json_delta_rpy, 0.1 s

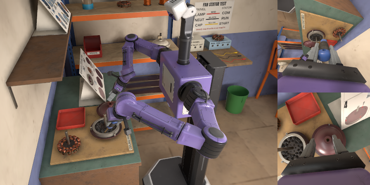R 437 -197 137, 55 -16 -82, -30 -95 -1, 57. L 464 237 288, 25 -53 -81, 97 14 21, 33. Base. Camera 510 1072 988, -17 -82 -55, -98 21 -1

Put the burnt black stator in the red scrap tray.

{"right": {"position": {"x": 1.8, "y": 14.9, "z": 3.4}, "rotation": {"roll": 0.4, "pitch": -0.5, "yaw": 4.0}, "grip": 0.56}, "left": {"grip": 0.00}}
